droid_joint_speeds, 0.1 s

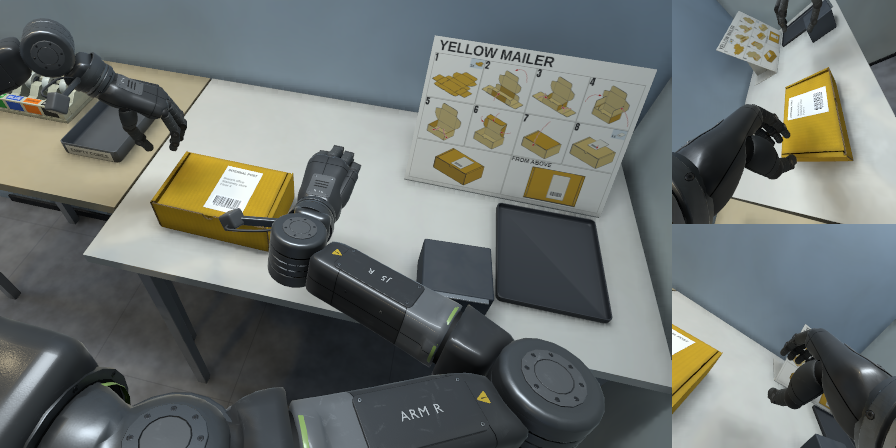R joints 74 64 -82 134 1 -70 86, 510 -215 172, 61 0 -79, 79 0 61, 57, tips 15 11 124, 21 83 125, 4 83 125, -13 83 122, -27 85 109. L joints 84 41 -72 92 92 -64 -19, 541 111 160, 6 -1 -100, -41 91 -3, 28, tips 15 -26 124, 21 -68 125, 4 -68 125, -12 -69 122, -28 -71 109. Torso joints 254. Base. Camera -1 -347 712, 62 14 -77, 25 -97 3

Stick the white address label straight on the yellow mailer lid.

[0.00, 0.00, 0.00, 0.00, 0.00, 0.00, 0.00, 0.41, 0.000, 0.000, 0.000, 0.000, 0.000, 0.000, 0.000, 0.000, 0.000, 0.000, 0.000, 0.000, 0.000, 0.000, 0.000, -0.09, 0.44, 0.13, 0.33, -0.03, 0.14, 0.30, 0.61, 0.000, 0.012, 0.000, 0.000, -0.017, 0.000, 0.000, -0.014, 0.000, 0.000, -0.017, 0.000, 0.000, -0.013, -0.001, 0.000, 0.000, 0.000, 0.00]
